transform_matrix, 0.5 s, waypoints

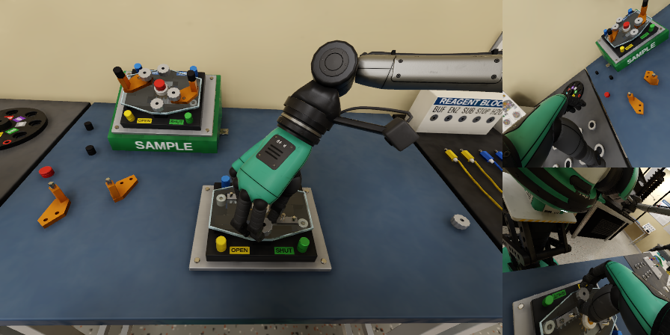R 367 -114 73, -2 2 -100, -46 89 3, 20, tips 15 30 124, 24 64 126, 6 64 126, -10 41 57, -22 41 52. L 496 346 154, 0 0 -100, -99 17 0, 96, tips 15 12 123, 21 -106 124, 4 -106 125, -13 -107 122, -28 -104 102. Base. Head -16 32. Camera 176 -24 379, 69 -23 -69, -26 -96 6
right matrix: -0.887 -0.461 -0.018 0.367 -0.462 0.887 0.021 -0.114 0.006 0.027 -1.000 0.073; gripper: 0.020; thumb: 0.015 0.030 0.124; index: 0.024 0.064 0.126; middle: 0.006 0.064 0.126; ring: -0.010 0.041 0.057; little: -0.022 0.041 0.052
left matrix: -0.168 -0.986 -0.001 0.496 -0.986 0.168 0.000 0.346 0.000 0.001 -1.000 0.154; gripper: 0.096; thumb: 0.015 0.012 0.123; index: 0.021 -0.106 0.124; middle: 0.004 -0.106 0.125; ring: -0.013 -0.107 0.122; little: -0.028 -0.104 0.102
base: 0.000 0.000 0.000
head: -0.273 0.558

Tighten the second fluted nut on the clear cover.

right matrix: -0.918 0.397 0.015 0.366 0.397 0.917 0.035 -0.113 0.000 0.039 -0.999 0.073; gripper: 0.005; thumb: 0.017 0.035 0.123; index: 0.023 0.060 0.125; middle: 0.006 0.060 0.124; ring: -0.011 0.042 0.057; little: -0.022 0.041 0.053
left matrix: -0.167 -0.986 -0.001 0.496 -0.986 0.167 0.001 0.346 -0.001 0.001 -1.000 0.154
head: -0.275 0.556
